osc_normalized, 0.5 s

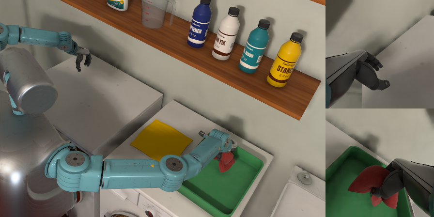R 676 -516 918, 5 -1 -100, 96 -29 5, 13, tips 15 19 125, 21 47 125, 4 47 126. L 641 317 976, 1 0 -100, -99 -14 0, 46, tips 15 -17 125, 21 -77 125, 4 -78 125. Base. Camera -302 -706 1982, 65 36 -67, 58 -80 14

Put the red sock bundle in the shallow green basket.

[0.000, -0.010, -0.247, 0.000, 0.000, 0.000, 0.59, 0.004, -0.029, 0.001, 0.007, 0.077, 0.021, -0.001, 0.073, 0.018, 0.000, 0.000, 0.000, 0.000, 0.000, 0.000, 0.04, 0.000, 0.000, 0.000, 0.000, 0.000, 0.000, 0.000, 0.000, 0.000, 0.000, 0.000, 0.000]
